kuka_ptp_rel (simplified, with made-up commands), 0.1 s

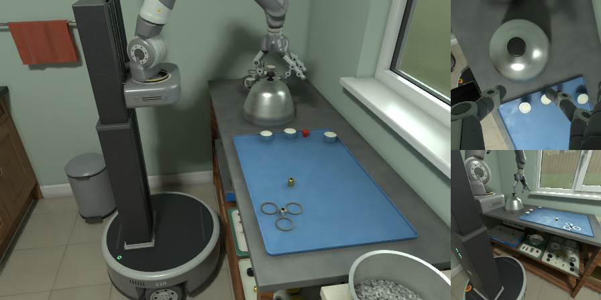R joints 26 20 31 113 -16 53 14, 555 53 1023, 6 15 -99, 92 -39 0, 73, tips 0 -49 176, 30 125 157, 0 47 178, -30 125 157. Torso joints 780. Base. Camera 178 -1257 1508, 11 84 -54, 99 -14 -2

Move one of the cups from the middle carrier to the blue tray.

PTP_REL {A1 -3.62, A2 -0.15, A3 -0.73, A4 -0.75, A5 -0.59, A6 -0.05, A7 6.65}
GRIP(73.5)
